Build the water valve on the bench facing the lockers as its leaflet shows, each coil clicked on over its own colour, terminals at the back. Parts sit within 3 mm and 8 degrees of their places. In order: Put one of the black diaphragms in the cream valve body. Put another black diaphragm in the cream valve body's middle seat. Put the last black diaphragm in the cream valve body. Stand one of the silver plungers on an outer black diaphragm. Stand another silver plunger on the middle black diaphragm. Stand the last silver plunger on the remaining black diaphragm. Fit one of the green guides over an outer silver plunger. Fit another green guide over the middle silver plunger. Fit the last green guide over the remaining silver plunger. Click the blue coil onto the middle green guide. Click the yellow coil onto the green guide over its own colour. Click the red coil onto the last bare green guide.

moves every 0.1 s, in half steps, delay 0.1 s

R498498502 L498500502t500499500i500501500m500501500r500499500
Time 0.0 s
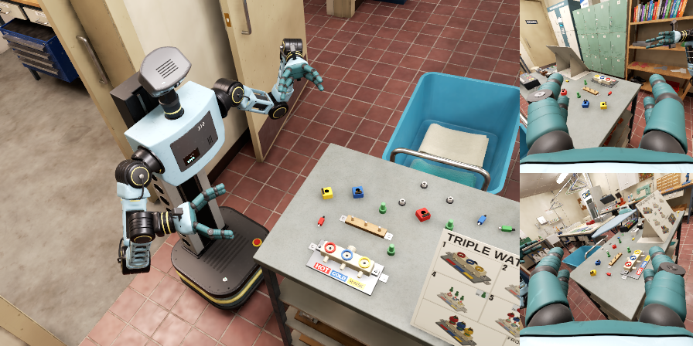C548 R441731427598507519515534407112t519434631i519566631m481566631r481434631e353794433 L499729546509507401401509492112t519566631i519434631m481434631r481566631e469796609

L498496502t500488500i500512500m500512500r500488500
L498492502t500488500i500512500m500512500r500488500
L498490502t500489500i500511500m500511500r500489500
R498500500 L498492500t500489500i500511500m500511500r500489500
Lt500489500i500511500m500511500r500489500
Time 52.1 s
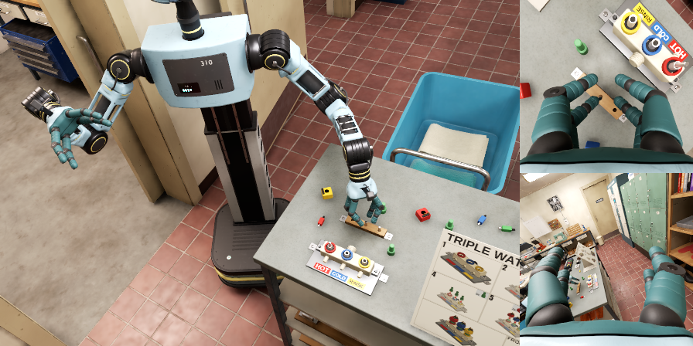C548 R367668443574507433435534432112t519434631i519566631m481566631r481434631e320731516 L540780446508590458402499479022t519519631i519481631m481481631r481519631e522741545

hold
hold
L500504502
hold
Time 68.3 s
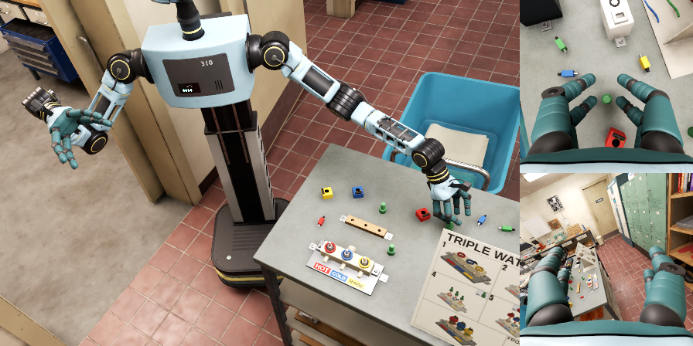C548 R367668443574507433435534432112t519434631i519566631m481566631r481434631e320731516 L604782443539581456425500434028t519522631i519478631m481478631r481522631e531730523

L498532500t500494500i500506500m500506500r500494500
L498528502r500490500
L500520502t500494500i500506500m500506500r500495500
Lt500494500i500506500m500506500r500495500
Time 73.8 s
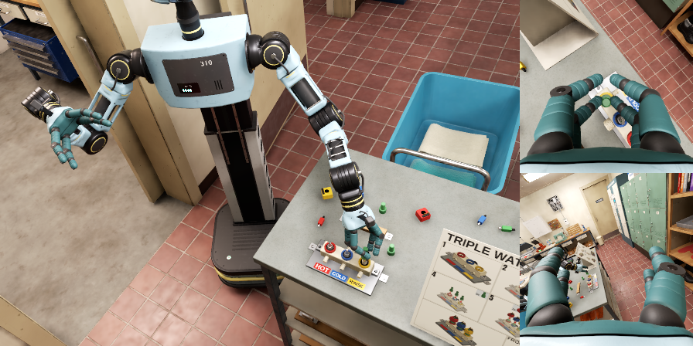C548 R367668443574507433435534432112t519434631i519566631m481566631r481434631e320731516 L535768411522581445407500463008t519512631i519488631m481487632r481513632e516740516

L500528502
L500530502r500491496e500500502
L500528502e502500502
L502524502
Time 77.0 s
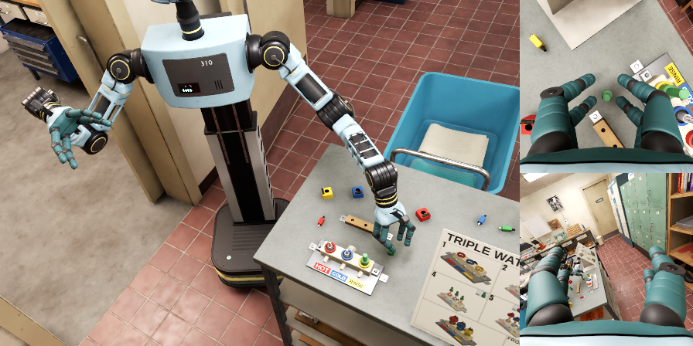C548 R367668443574507433435534432112t519434631i519566631m481566631r481434631e320731516 L557781424518589457408500461029t519523631i519477631m481478631r481522631e524736521

L498508500
L498518498498500500500
L498528500
L500532500t500494500i500506500m500506500r500494500
L500530502t500498500i500502500m500502500r500498500
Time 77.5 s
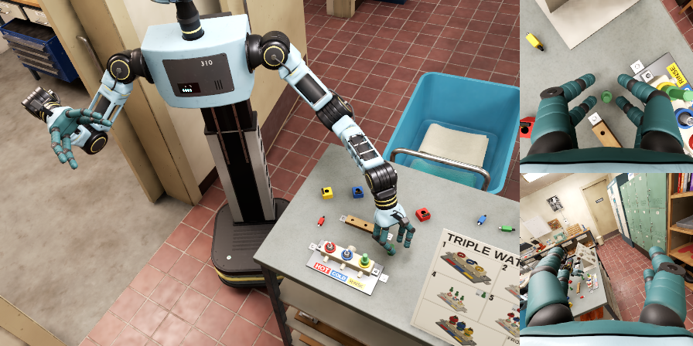C548 R367668443574507433435534432112t519434631i519566631m481566631r481434631e320731516 L557784423518588457408500461029t519522631i519477631m481478631r481522631e523737520

L500522502t500495499i500508498m500508498r500492498
Lt500495500i500505500m500505500r500495500
hold
Lt500496501i500503501m500503501r500497501
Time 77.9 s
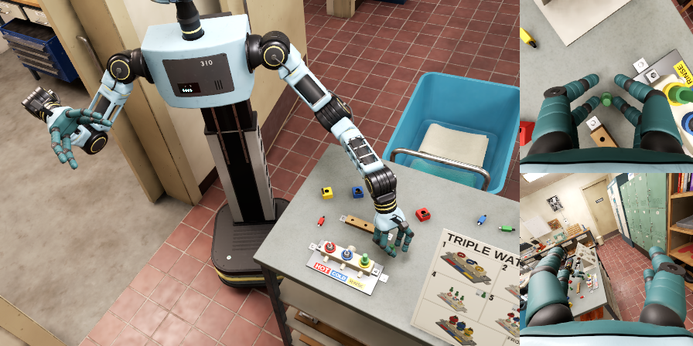C548 R367668443574507433435534432112t519434631i519566631m481566631r481434631e320731516 L557787423518588457408499461016t519516631i519484630m481484630r481515630e522738520

Lt500499500i500500501m500501500r500499500
Lt500496499i500507498m500507498r500493498
Lt500492497i500512495m500513495r500487495
L500490502t500490496i500515493m500516493r500484493
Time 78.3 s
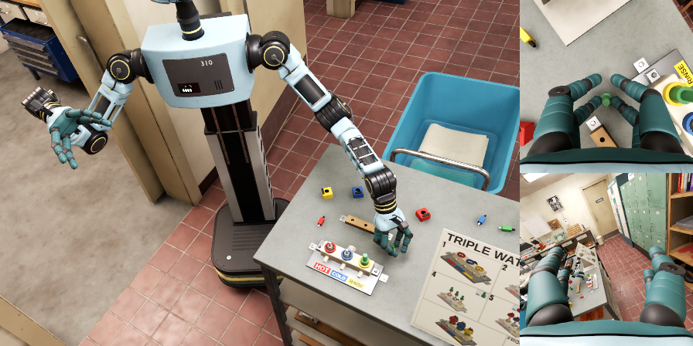C548 R367668443574507433435534432112t519434631i519566631m481566631r481434631e320731516 L557788423518588457408500461004t519511630i519490630m481487631r481513631e522738520

L498476502500502498500
L494450501500508498500t500505502i500494503m500501500r500500501e516488504
L486424500500516500500i500493504m500500501e524484505
L468408496500524500500t500504502m500501501r500499501e524482503
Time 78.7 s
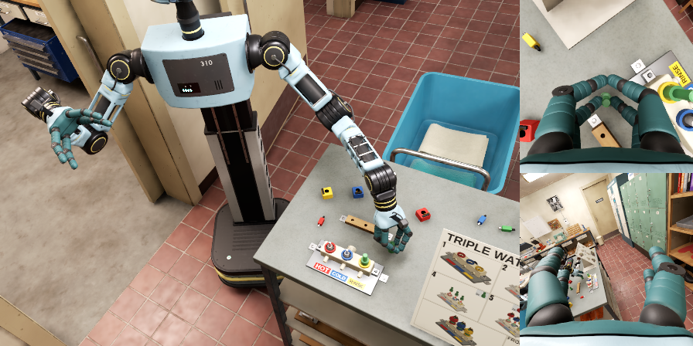C548 R367668442574507433435534432112t519434631i519566631m481566631r481434631e320731516 L556781423517588456407500464003t519511630i519491629m481487631r481514632e524736521

L448402493500528500500e518484498
L423412488500530500500r500497499e509488493
L403432485500532500500m500503499
L387454481500532500500r500496498
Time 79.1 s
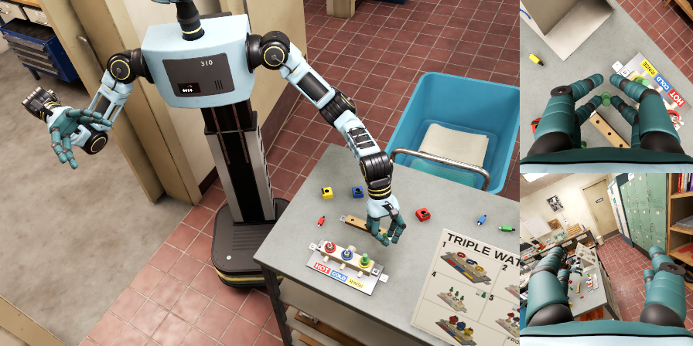C548 R367668443574507433435534432112t519434631i519566631m481566631r481434631e320731516 L546767421510588454402501479008t519512631i519488631m481486632r481514632e526734521

L382474481500532502500
L387490483500530502500m500504499
L403502485500526502500
L427512490500520500500m500504498r500496499
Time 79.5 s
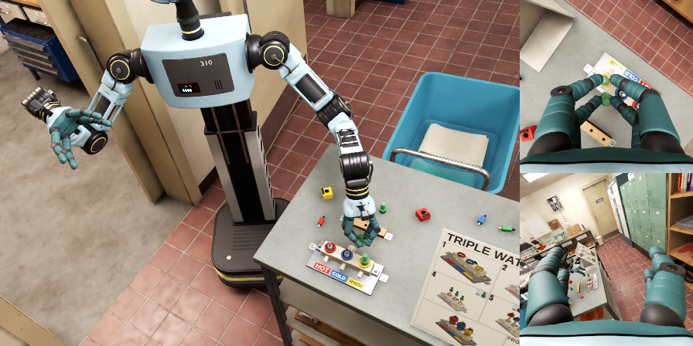C548 R367668442574507433435534432112t519434631i519566631m481566631r481434631e320731516 L528765418503588453400501496008t519512631i519488631m481486632r481513631e523736518

L452518494500514500500
L474518499m500505498
Lr500495498
L496506501500502502500m500505498
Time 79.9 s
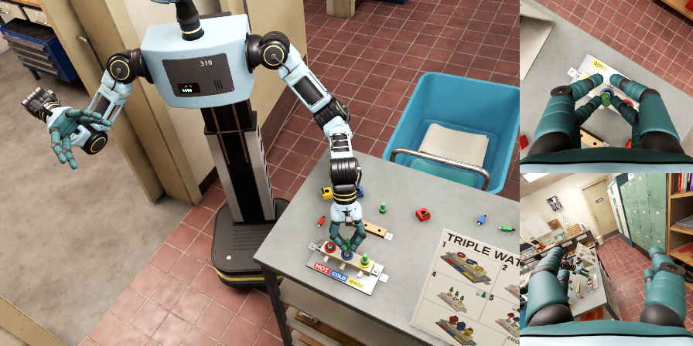C548 R367668443574507433435534432112t519434631i519566631m481566631r481434631e320731516 L521767417500588453400501502008t519512631i519488631m481487631r481513632e521737518

hold
Lr500495498
hold
L502498502m500506498r500494498
L504498502503500510500
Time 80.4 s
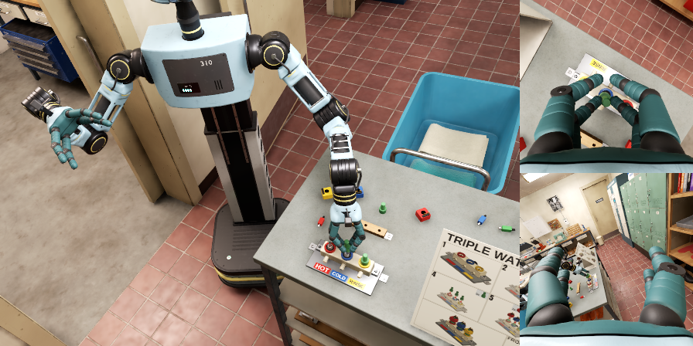C548 R367668443574507433435534432112t519434631i519566631m481566631r481434631e320731516 L521768417499588453400500502008t519512631i519488631m481487631r481513631e521737518

L506500503504500519500
L504506501504500519500
L502514502
L502520502m500507498r500493498
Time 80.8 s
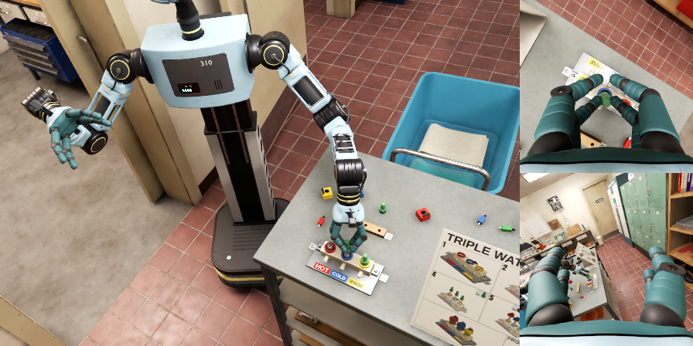C548 R367668443574507433435534432112t519434631i519566631m481566631r481434631e320731516 L522768417492589455400492502008t519512631i519488631m481487631r481513631e521737517

L500524502
L500528502
L499528504r500493497
L500524502m500507497
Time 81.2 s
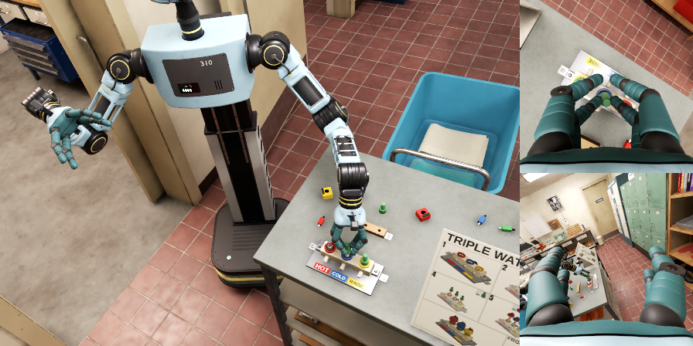C548 R367668443574507433435534432112t519434631i519566631m481566631r481434631e320731516 L522772417491589455400491502008t519512631i519488631m481487631r481513632e520738517

L500520502t500506500i500494500m500501497r500499497
L500512502t500509500i500491500m500497498r500503498
L500508502m500496498r500504498
Lt500504500m500495499r500504499
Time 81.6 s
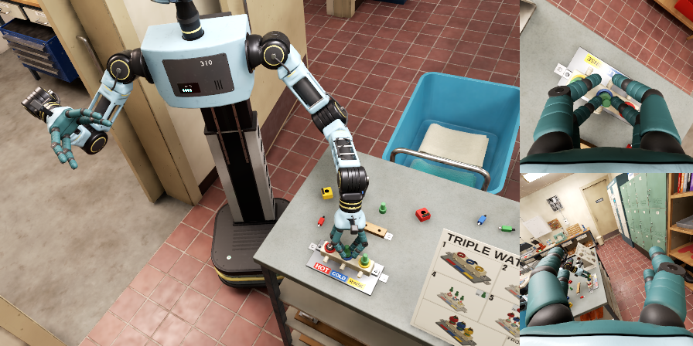C548 R367668443574507433435534432112t519434631i519566631m481566631r481434631e320731516 L522776417491589455400491502020t519518631i519482631m481485630r481515630e519738518

Lm500495501r500505501
hold
Lr500503502
hold
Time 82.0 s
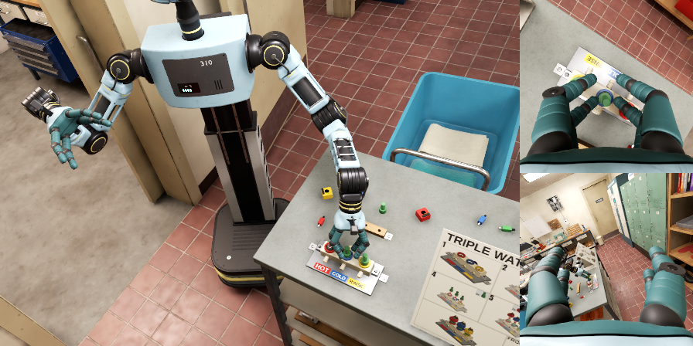C548 R367668443574507433435534432112t519434631i519566631m481566631r481434631e320731516 L522776417491589455400491502025t519521631i519479631m481479631r481521631e519738518

Lm500499501
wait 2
L501482506500498500500t500502500i500498500m500498500r500502500
L508468513500496500500
L526462536502490498500
L546466563502482496500
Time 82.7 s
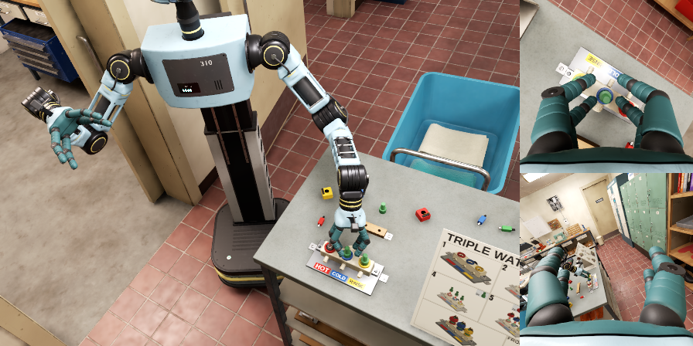C548 R367668442574507433435534432112t519434631i519566631m481566631r481434631e320731516 L523772419492589455400491500029t519522631i519478631m481478631r481522631e520738519

L563476587505478495500
L574486598505474495500
L577494605505474495500e527498588
L579500607505472495500
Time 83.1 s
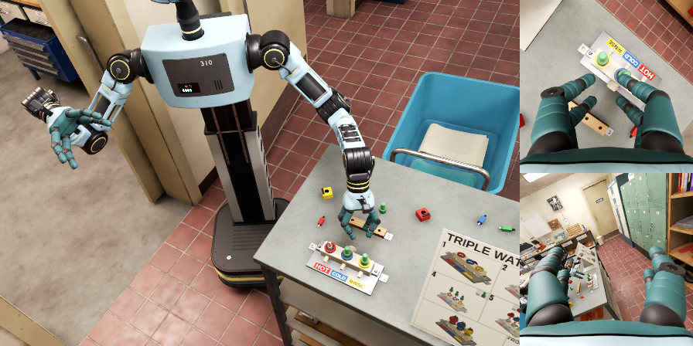C548 R367668443574507433435534432112t519434631i519566631m481566631r481434631e320731516 L534770433500590456401494487029t519523631i519477631m481478631r481523631e525739531

L579504607503472494500
L579508607503472494500
L579518605505472495500
L576526601505474495500
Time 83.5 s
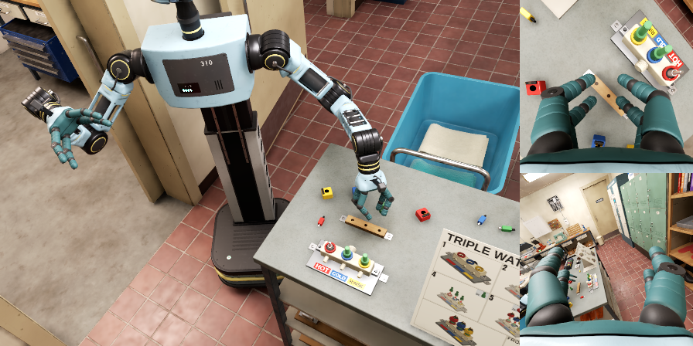C548 R367668443574507433435534432112t519434631i519566631m481566631r481434631e320731516 L547771450509590458404497472029t519523631i519477631m481478631r481523631e525739546

L564536585505476495500
L550544567502480496500
L531544544502484496500
L517538526
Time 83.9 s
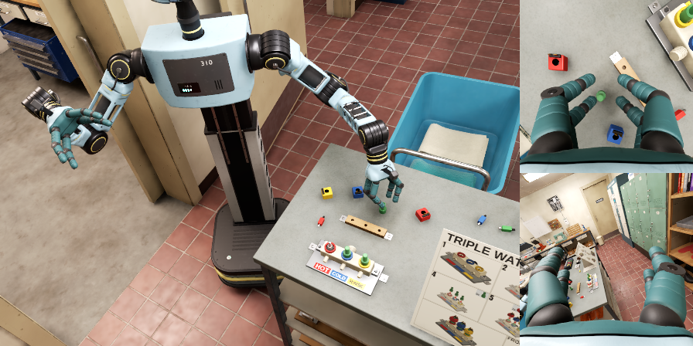C548 R367668443574507433435534432112t519434631i519566631m481566631r481434631e320731516 L556777461516591461408499461029t519523631i519477631m481478631r481523631e522740554

L506524513500494498500
hold
hold
hold
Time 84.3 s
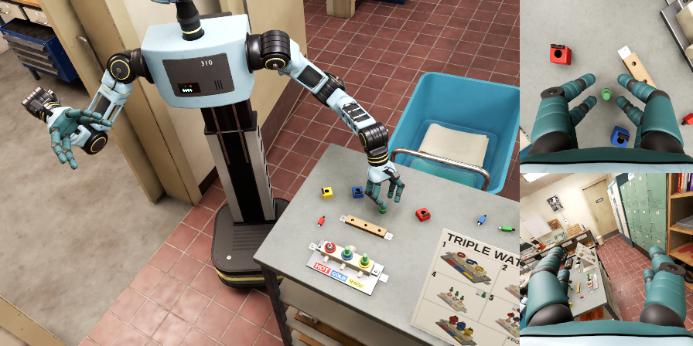C548 R367668443574507433435534432112t519434631i519566631m481566631r481434631e320731516 L557780463517591461409500459029t519523631i519477631m481478631r481523631e521740555

hold
L500510500
L501522496
L501532496
L500536500t500494500i500506500m500506500r500494500
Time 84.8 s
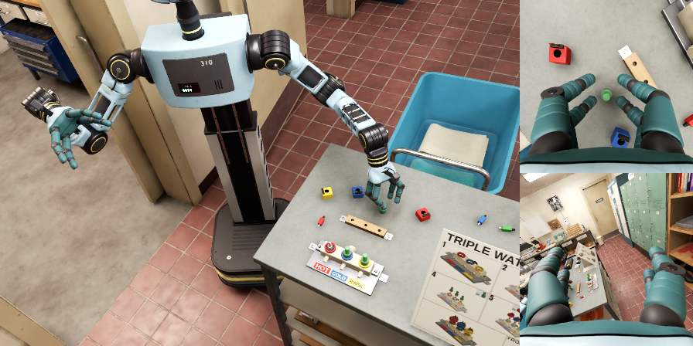C548 R367668443574507433435534432112t519434631i519566631m481566631r481434631e320731516 L557782462517591461409500459029t519523631i519477631m481478631r481523631e521741555

L500530502t500489500i500511500m500510500e498500500
L500522502t500495500i500505500m500505500
L500512502t500495500i500506500m500505500r500494500
Lt500499500i500502500m500501500r500498500
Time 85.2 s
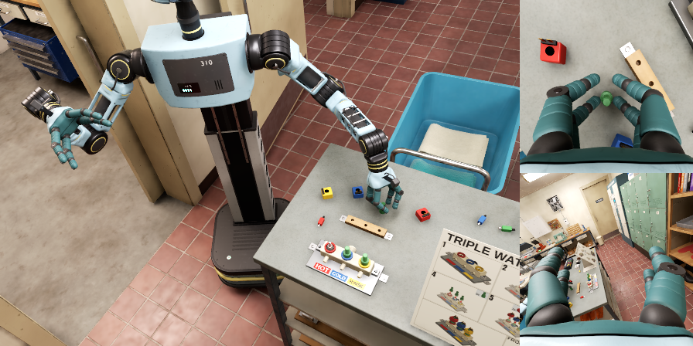C548 R367668443574507433435534432112t519434631i519566631m481566631r481434631e320731516 L558787462517591461409500459014t519515631i519485631m481484631r481517631e520741555

Lt500495499i500507498m500506498r500494498
Lt500499500i500501500m500501500r500499500
Lt500496499i500506498m500507498r500493498
Lt500493497i500510495m500512495r500487495
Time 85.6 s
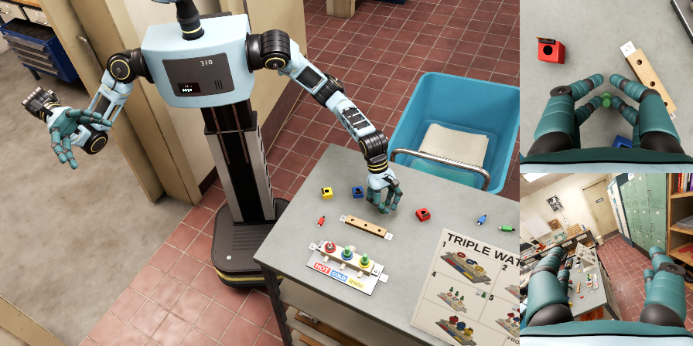C548 R367668443574507433435534432112t519434631i519566631m481566631r481434631e320731516 L558788462517591461409500459007t519512631i519489631m481486631r481514631e520741555

L498488502t500501500i500499500m500501500r500498500
L498470502500502500500t500503501i500496502
L489442494500508500500m500501501
L474414483500516500500m500502500r500498500
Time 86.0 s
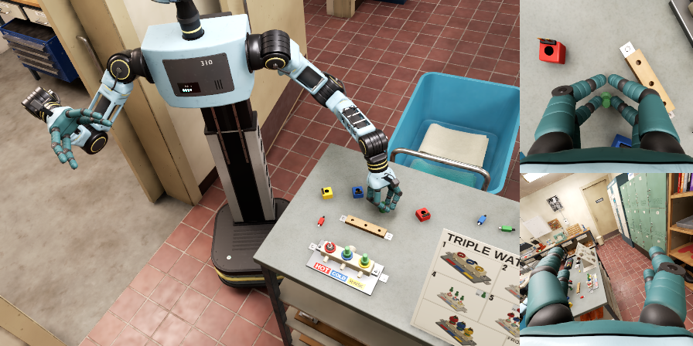C548 R367668443574507433435534432112t519434631i519566631m481566631r481434631e320731516 L557785462517591461409500459005t519511631i519490630m481486631r481514631e521741555

L454404464500524500500r500497500
L431408445500530500500m500503499
L412424430502532500500r500496499e532484442
L397444420502532500500e527486431
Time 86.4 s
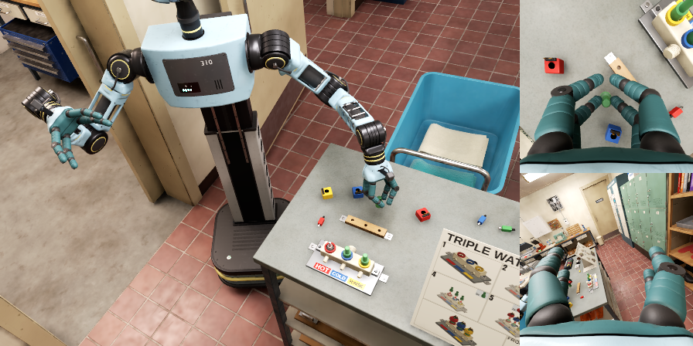C548 R367668443574507433435534432112t519434631i519566631m481566631r481434631e320731516 L549771455512591459404500471007t519512631i519489631m481486632r481513632e525738549

L392460415500532500500m500504499
L388474413500532500500r500496498
L386484413500532500500
L384494412498532502500m500504498
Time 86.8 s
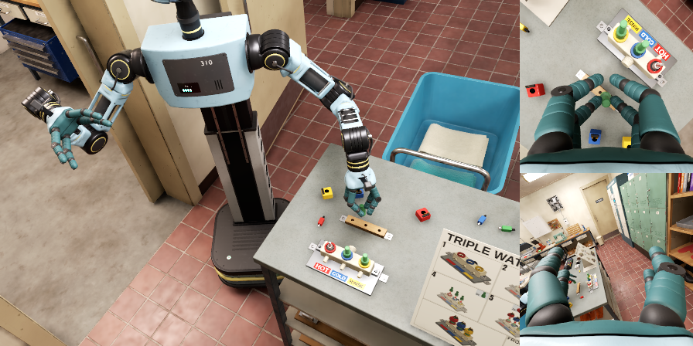C548 R367668442574507433435534432112t519434631i519566631m481566631r481434631e320731516 L532765441506591459401501489007t519512631i519489631m481486632r481513632e527737536

L392500417498530502500m500505498r500496498
L401506425498526502500
L421512441498522502500
L447518461498516500500m500505498r500495498
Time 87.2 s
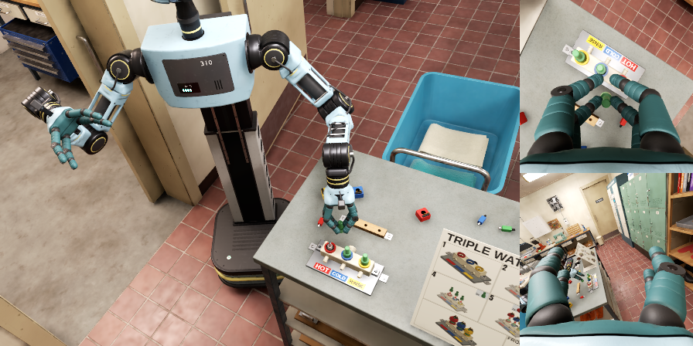C548 R367668442574507433435534432112t519434631i519566631m481566631r481434631e320731516 L515765428499591458400501504007t519512631i519489631m481487631r481513631e523738523

L468520480
hold
L494506499500502502500m500506498
hold
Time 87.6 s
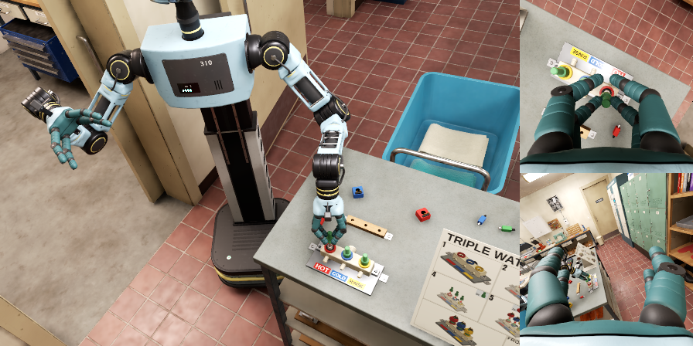C548 R367668443574507433435534432112t519434631i519566631m481566631r481434631e320731516 L509768424497591458400501509007t519512631i519489631m481487631r481513631e521738521

hold
Lr500494498
L500500500
L500502500m500506498
L500504500
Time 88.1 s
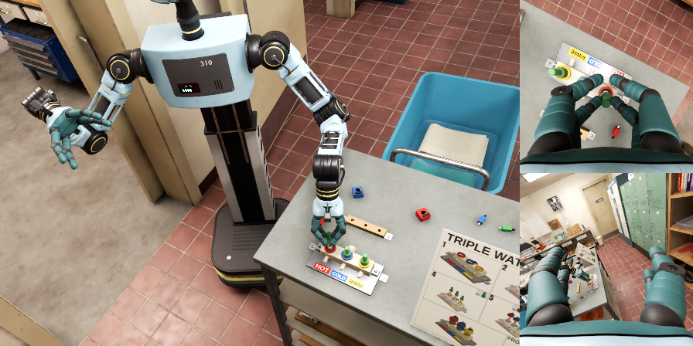C548 R367668443574507433435534432112t519434631i519566631m481566631r481434631e320731516 L509768424496591458400500510007t519512631i519489631m481487631r481513631e521738521

L498508500
L500514500m500507498
L500520502r500493498
L500526502
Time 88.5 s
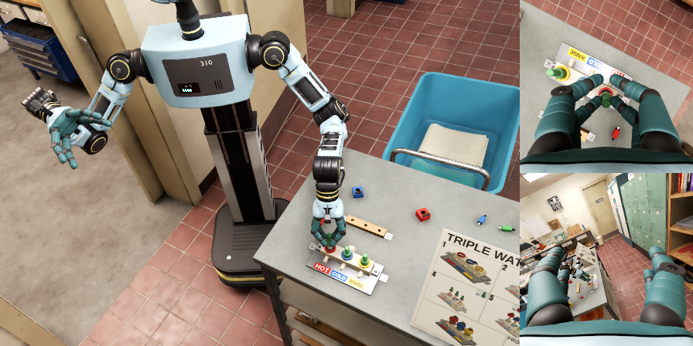C548 R367668443574507433435534432112t519434631i519566631m481566631r481434631e320731516 L509770424496591458400500510007t519512631i519489631m481487631r481513631e521739521

L500528502
L500528502r500493498
L502524502
L500518502t500506500i500493500m500501498r500499498
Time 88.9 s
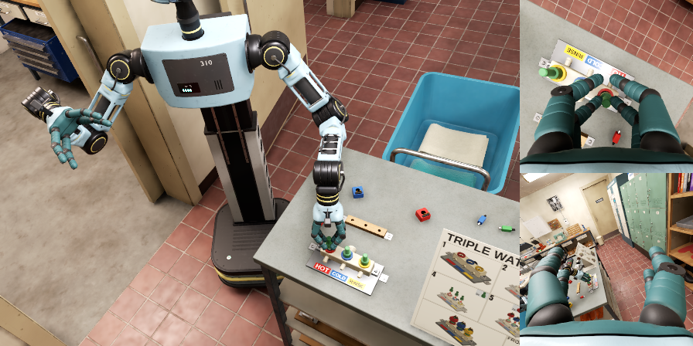C548 R367668443574507433435534432112t519434631i519566631m481566631r481434631e320731516 L509774424496591458400500510007t519512631i519489631m481487631r481513631e520740522

L500512502t500509500i500491500m500497498r500503498
Lm500496498r500504499
Lm500495499r500505499
Lm500495500r500505500
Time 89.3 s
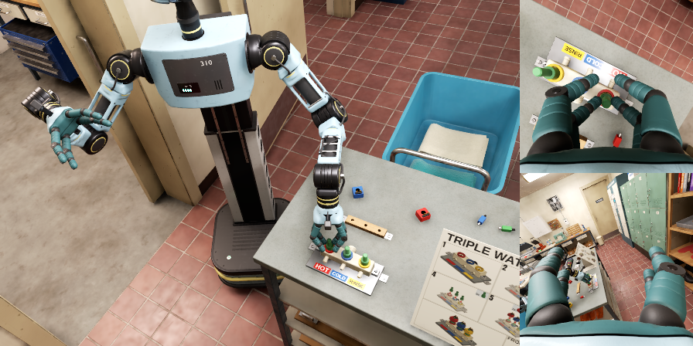C548 R367668443574507433435534432112t519434631i519566631m481566631r481434631e320731516 L509776424496591458400500510023t519520631i519481631m481484630r481516630e520740522

Lm500496501r500504501
hold
hold
L503482508500506500500t500512500i500487500m500487501r500513500
L512468520502514498500
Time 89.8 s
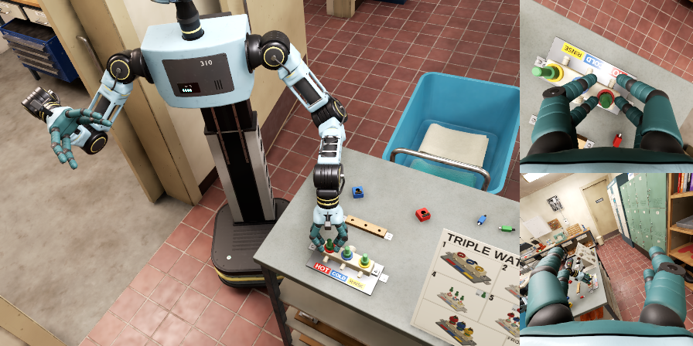C548 R367668443574507433435534432112t519434631i519566631m481566631r481434631e320731516 L509776424496591458401500510026t519521631i519479631m481480631r481521631e520740522

L530462550506532499500t500510500m500489500
L548466581510548497500r500505500
L561474605512562498500
L566482615515570496500
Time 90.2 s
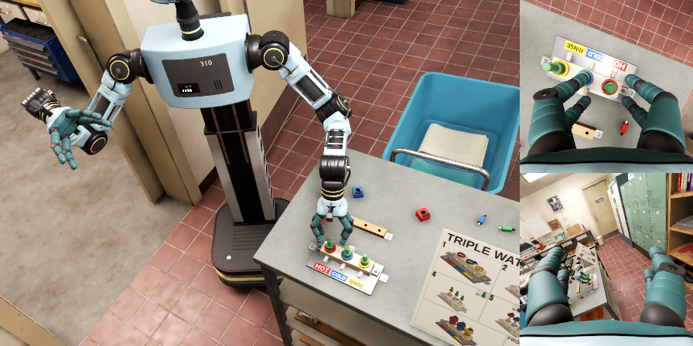C548 R367668442574507433435534432112t519434631i519566631m481566631r481434631e320731516 L514771432490592463404501528049t519533631i519467631m481468631r481532631e528736529

L567488620515572494500
L567492620515574492500
L567496620513574490500
L565502619513574490500
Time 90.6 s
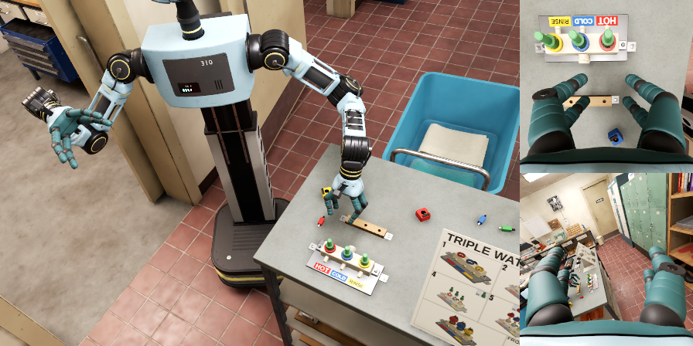C548 R367668443574507433435534432112t519434631i519566631m481566631r481434631e320731516 L525770451482595475422501563050t519533631i519467631m481467631r481533631e536728542

L565508619511574489500
L563516619512574487500
L562526615510574487500
L557538608508572485500
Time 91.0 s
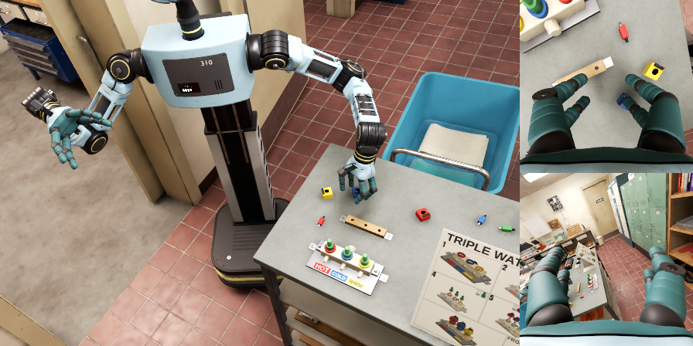C548 R367668443574507433435534432112t519434631i519566631m481566631r481434631e320731516 L535772470481597489454501589050t519533631i519467631m481467631r481533631e538723554

L547552589506566487500
L536562567504556486500
L523558543503542490500
L511548524503528492500
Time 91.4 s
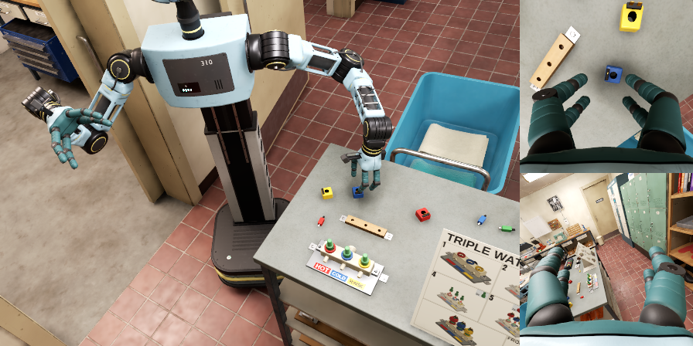C548 R367668443574507433435534432112t519434631i519566631m481566631r481434631e320731516 L543780484486599497487501599050t519533631i519467631m481467631r481533631e537721561

L505530511
L499514504500508498500
hold
hold
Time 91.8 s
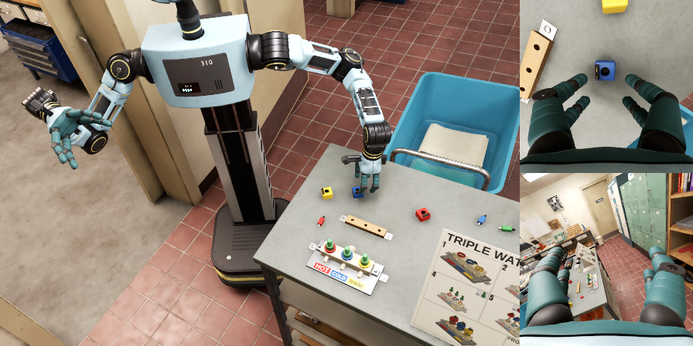C548 R367668442574507433435534432112t519434631i519566631m481566631r481434631e320731516 L544785485488599499497500600050t519533631i519467631m481467631r481533631e537721561

hold
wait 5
L498514500500498498500
L496528498
L497542496
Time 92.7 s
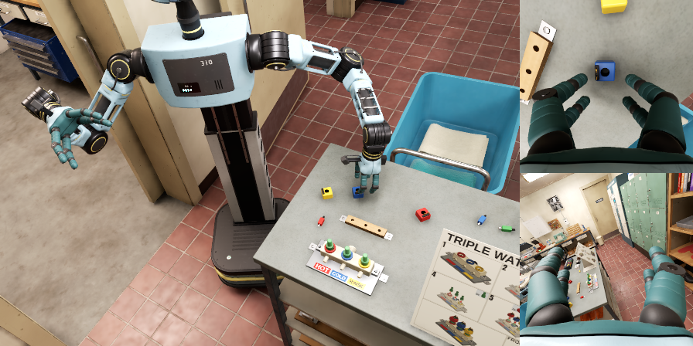C548 R367668443574507433435534432112t519434631i519566631m481566631r481434631e320731516 L544786485488599499497500600050t519533631i519467631m481467631r481533631e537722560

L498546498500498500500t500494500i500506500m500506500r500494500
L500540500t500496500i500503500m500503500r500497500
L500526502t500495499i500509499m500508499r500491499
L500514502500500500500t500496500i500505500m500504500r500496500
